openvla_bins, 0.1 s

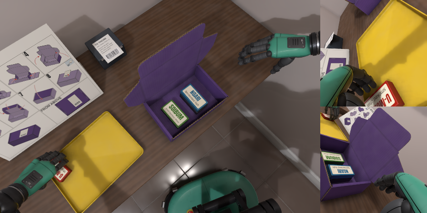R 312 -129 584, -23 25 94, -96 -24 -17, 96, tips 15 -13 123, 21 106 124, 4 107 126, -12 107 122, -28 102 104. L -359 220 632, -17 15 97, -61 76 -23, 62, tips 15 -7 125, 21 -85 126, 4 -85 126, -12 -85 121, -27 -86 109. Base. Camera 1449, -3 -31 -95

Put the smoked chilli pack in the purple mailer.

128 128 128 128 128 128 255 128 128 128 128 128 128 128 128 128 128 128 128 128 128 128 130 125 129 128 128 128 144 128 122 128 128 131 127 128 130 127 128 128 128 128 128 128 128 128 128
